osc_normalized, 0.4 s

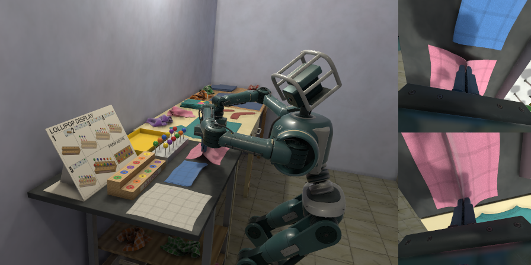R 470 -239 61, 4 0 -100, 100 -1 4, 2. L 472 -41 61, 3 -1 -100, 100 0 3, 2. Base. Camera 96 1386 659, 26 -91 -33, -95 -30 7

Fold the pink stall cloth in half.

[0.133, -0.005, 0.202, 0.006, -0.096, 0.001, 1.00, 0.137, -0.001, 0.201, 0.007, -0.103, 0.000, 1.00, 0.000, 0.000, 0.000]
